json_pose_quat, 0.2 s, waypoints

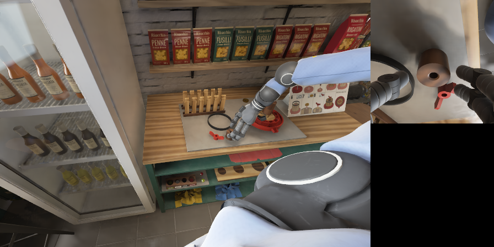R 438 -583 67, 28 26 -92, -67 74 0, 68, tips 0 -46 176, 15 44 178, -15 45 178. Base. Camera 120 -56 639, 60 -41 -68, -57 -82 0
{"arm": {"position": [0.438, -0.583, 0.067], "rotation": [0.182, -0.352, 0.915, 0.072], "gripper": 0.068, "thumb": [0.000, -0.046, 0.176], "index": [0.015, 0.044, 0.178], "middle": [-0.015, 0.045, 0.178]}, "base": [0.000, 0.000, 0.000]}

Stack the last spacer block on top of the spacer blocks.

{"arm": {"position": [0.438, -0.583, 0.050], "rotation": [0.182, -0.352, 0.915, 0.070]}}
